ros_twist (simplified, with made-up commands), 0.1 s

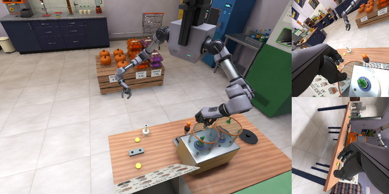R 399 -340 133, 67 38 -64, -50 87 0, 36, tips 15 21 125, 23 72 125, 5 72 126, -11 40 66, -27 38 59. L 460 400 414, 1 -1 -100, -20 98 -1, 35, tips 15 -22 124, 23 -72 125, 5 -72 125, -11 -40 66, -27 -38 59. Base. Camera 1097 494 1038, -59 -49 -64, -66 75 3

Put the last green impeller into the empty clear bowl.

right_twist: {linear: {x: 0.000, y: 0.000, z: 0.000}, angular: {x: 0.00, y: 0.00, z: 0.00}}
right_gripper: {position: 0.036}
right_thumb: {thumb_x: 0.000, thumb_y: 0.000, thumb_z: 0.000}
right_index: {index_x: 0.000, index_y: 0.000, index_z: 0.000}
right_middle: {middle_x: 0.000, middle_y: 0.000, middle_z: 0.000}
right_ring: {ring_x: 0.000, ring_y: 0.000, ring_z: 0.000}
right_little: {little_x: 0.000, little_y: 0.000, little_z: 0.000}
left_twist: {linear: {x: 0.000, y: 0.000, z: 0.000}, angular: {x: 0.00, y: 0.00, z: 0.00}}
left_gripper: {position: 0.035}
left_thumb: {thumb_x: 0.000, thumb_y: 0.000, thumb_z: 0.000}
left_index: {index_x: 0.000, index_y: 0.000, index_z: 0.000}
left_middle: {middle_x: 0.000, middle_y: 0.000, middle_z: 0.000}
left_ring: {ring_x: 0.000, ring_y: 0.000, ring_z: 0.000}
left_little: {little_x: 0.000, little_y: 0.000, little_z: 0.000}
cmd_vel: {linear: {x: 0.026, y: -0.090}, angular: {z: 0.30}}
